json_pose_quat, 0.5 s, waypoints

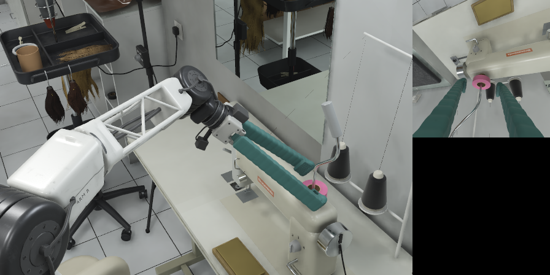R 758 205 304, 64 -30 -71, 41 91 0, 107. Camera 134 -549 1155, 34 73 -59, 89 -46 -6
{"arm": {"position": [0.758, 0.205, 0.304], "rotation": [0.374, 0.195, 0.903, -0.083], "gripper": 0.107}}

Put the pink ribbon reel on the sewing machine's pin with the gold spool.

{"arm": {"position": [0.698, 0.233, 0.370], "rotation": [0.372, 0.196, 0.903, -0.083], "gripper": 0.110}}
